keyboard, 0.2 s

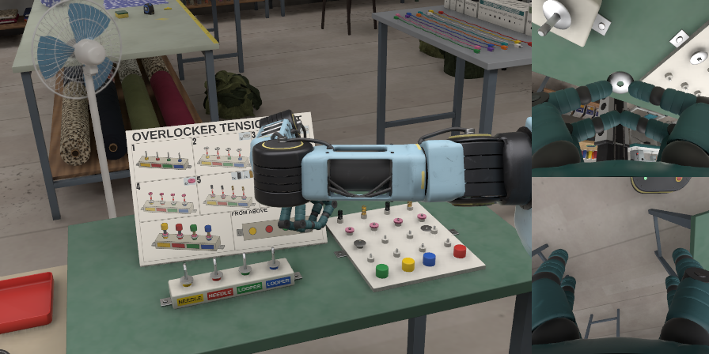R 829 490 1140, 0 100 0, -100 0 3, 112, tips 19 -66 131, 19 66 131, -19 66 131, -19 -66 131. L 64 664 1142, 28 93 -24, 68 -1 74, 14, tips 19 15 109, 19 -15 109, -19 -6 108, -19 6 108. Base. Camera 770, -2 42 91, 100 5 0

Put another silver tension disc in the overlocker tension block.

L> a19 s4 i1 q8 j1 x14
